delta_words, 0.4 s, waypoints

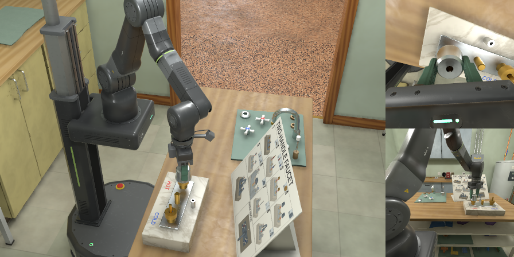R -37 1045 1136, 0 100 0, 18 0 -98, 47. Base. Camera 1171, 0 61 79, 100 0 0

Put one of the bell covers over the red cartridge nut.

R down 35 tipaway 0 close 10 B500500500
